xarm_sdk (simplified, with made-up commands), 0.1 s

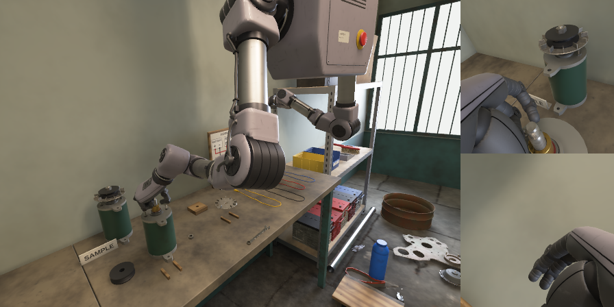R 544 -221 428, 71 29 -65, 60 24 76, 36, tips 15 22 124, 23 73 126, 5 73 125, -11 40 66, -27 38 59. L 334 411 182, 27 -21 -94, -51 -86 5, 24, tips 16 -20 108, 23 -73 110, 5 -43 74, -11 -40 66, -27 -38 59. Base. Camera -376 608 556, 77 -58 -29, -61 -79 -6
right.set_servo_cartesian([543.6, -221.1, 428.3, 130.4, 0.0, 112.1])
right.set_gripper_position(320)
right.move_thumb(14.7, 21.5, 124.3)
right.move_index(22.8, 72.7, 125.7)
right.move_middle(5.0, 72.5, 125.2)
right.move_ring(-11.3, 40.2, 66.2)
right.move_little(-27.0, 37.6, 59.3)
left.set_servo_cartesian([333.9, 410.9, 182.1, 177.1, -19.6, -29.4])
left.set_gripper_position(209)
left.move_thumb(15.6, -19.6, 108.1)
left.move_index(23.3, -73.3, 109.8)
left.move_middle(5.0, -43.0, 73.7)
left.move_ring(-11.3, -40.3, 65.8)
left.move_little(-27.1, -37.8, 59.2)
base.move(0.0, 0.0, 0.0)

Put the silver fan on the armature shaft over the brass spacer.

right.set_servo_cartesian([543.6, -221.0, 428.1, 130.4, 0.0, 112.2])
right.set_gripper_position(321)
right.move_thumb(14.8, 21.3, 124.3)
right.move_index(22.9, 72.8, 125.7)
right.move_ring(-11.5, 40.2, 65.5)
right.move_little(-27.1, 37.7, 59.1)
left.set_servo_cartesian([333.9, 410.9, 185.1, 177.1, -19.6, -29.4])
left.set_gripper_position(212)
left.move_thumb(15.6, -19.7, 108.1)
left.move_index(23.2, -73.4, 109.8)
left.move_middle(5.0, -43.4, 73.4)
left.move_ring(-11.5, -40.3, 65.9)
left.move_little(-27.5, -38.2, 58.6)
base.move(-0.1, 0.0, 0.0)
